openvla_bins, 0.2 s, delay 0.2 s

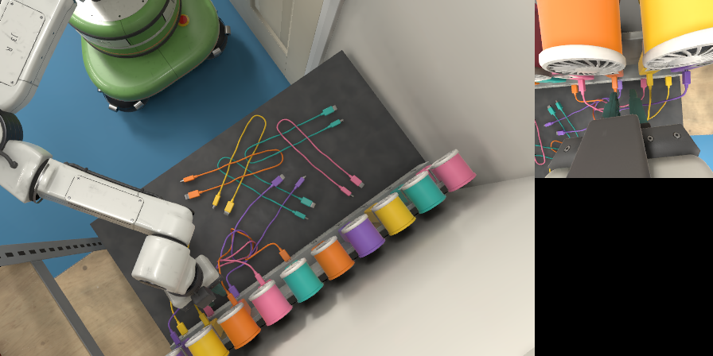R -110 237 941, 28 43 86, -76 64 -7, 21. Base. Camera 1124, 0 -10 -100

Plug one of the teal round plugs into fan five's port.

153 104 133 126 128 113 56 128 128 128
